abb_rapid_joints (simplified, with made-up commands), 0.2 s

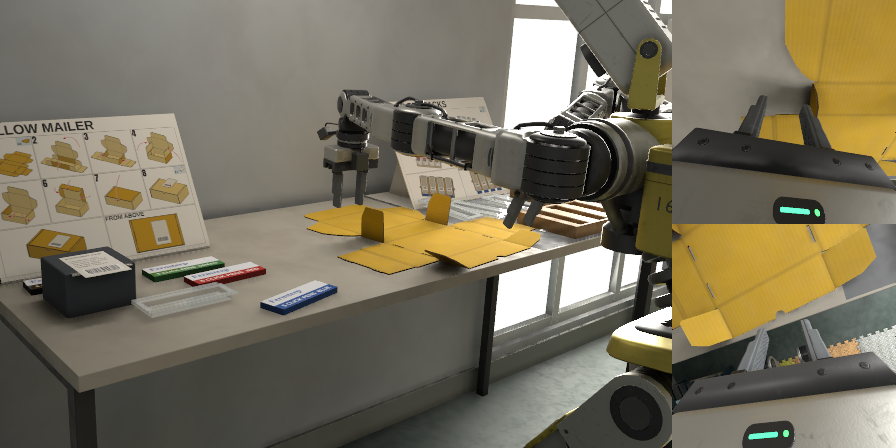R joints 102 31 -101 140 -109 91 118, 328 -96 91, 42 -6 -91, -14 -99 0, 46. L joints 92 0 -90 23 -89 89 15, 630 107 95, 5 -1 -100, -13 -99 0, 46. Torso joints 305. Base. Camera -578 1168 474, 74 -63 -26, -64 -77 4
T_ROB_R: MoveAbsJ [102.4,30.9,-100.6,140.4,-108.7,90.9,118.0], v10, fine, tool0;
T_ROB_R: g_MoveTo 46.1;
T_ROB_L: MoveAbsJ [92.5,0.2,-90.2,23.2,-89.4,89.3,15.4], v10, fine, tool0;
T_ROB_L: g_MoveTo 45.8;
Set_torso [305.5];
Set_base [0.0,0.0,0.0];

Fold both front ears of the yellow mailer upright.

T_ROB_R: MoveAbsJ [102.4,31.0,-100.6,140.5,-108.8,90.9,118.0], v10, fine, tool0;
T_ROB_L: MoveAbsJ [92.7,-0.2,-90.5,27.2,-89.8,89.2,24.2], v150, fine, tool0;
